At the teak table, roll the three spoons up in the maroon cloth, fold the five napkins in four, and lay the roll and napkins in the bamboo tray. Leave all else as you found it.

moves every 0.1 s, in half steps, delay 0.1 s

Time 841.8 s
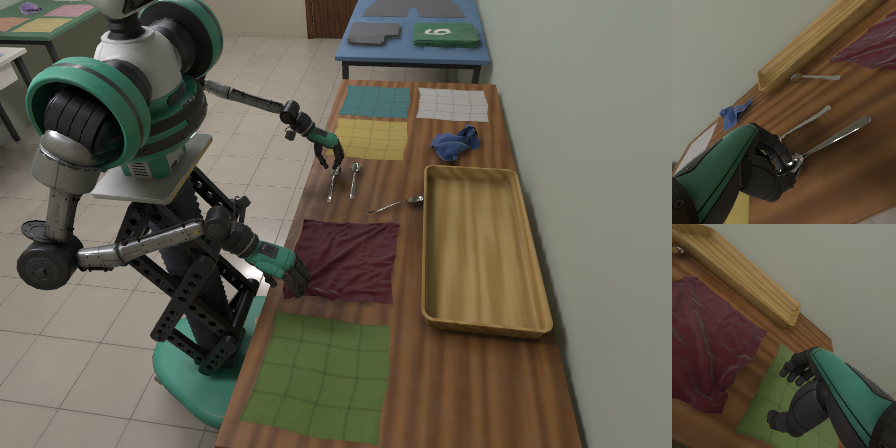C542 R466695421509600499599491485050t515514624i521579625m504579625r487580622l472581610e355657407 L489715569509600498401509514014t515467624i521438625m504438625r487438622l473436609e381643589

L502498499502498508500r500496500
L502498499t500505500i500495500m500495500r500495500l500495500
hold
L500500500501498502500
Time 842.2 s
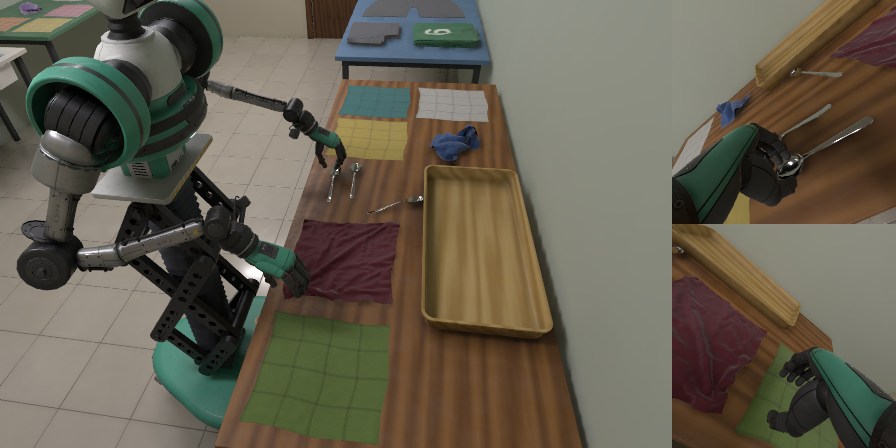C542 R466695421509600499599491485050t515514624i521579625m504579625r487580622l472581610e355657407 L489715569504600500401504512025t515473624i521433625m504433625r487432622l472431609e383644589

L500500500
hold
hold
L502502499
L503504501
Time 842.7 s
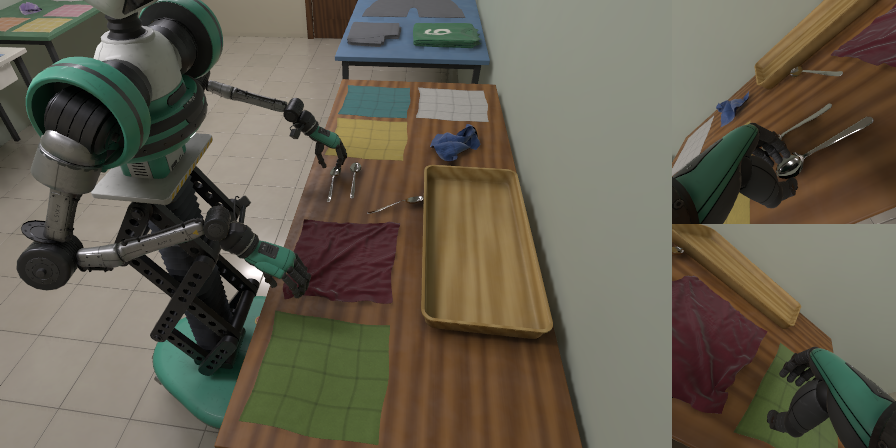C542 R466695421509600499599491485050t515514624i521579625m504579625r487580622l472581610e355657407 L489715569503600500401503511030t515475624i521431625m504431625r487430622l472428609e384644589

L506508499
L509510500
L509512500
L505512502
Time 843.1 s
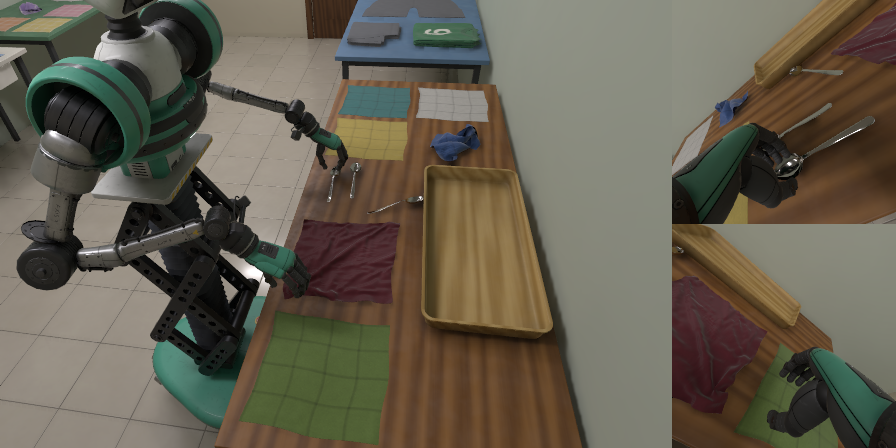C542 R466695421509600499598491485050t515514624i521579625m504579625r487580622l472581610e355657407 L490717569503600500401503512030t515475624i521431625m504431625r487430622l472428609e385645588

L502510499
L502508499
L500508500
L500508500
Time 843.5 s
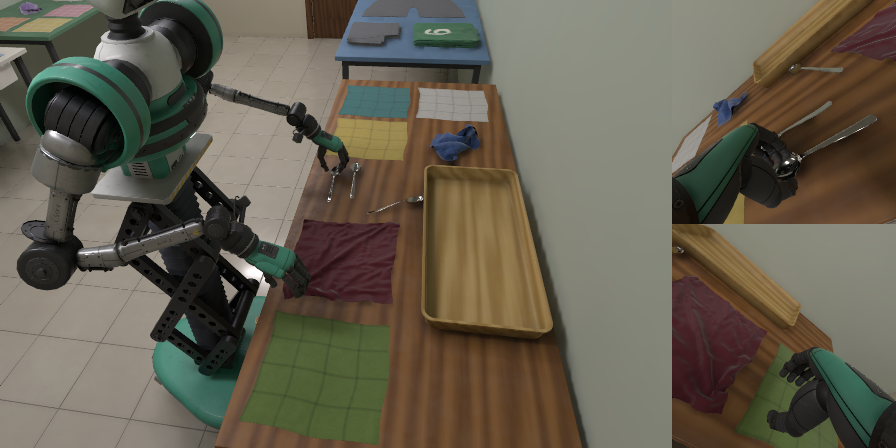C542 R466695421509600499599491485050t515514624i521579625m504579625r487580622l472581610e355657407 L491719569503600500401503512030t515475624i521431625m504431625r487430622l472428609e386646588

L500508500
L500508500
L500506500
L500506500
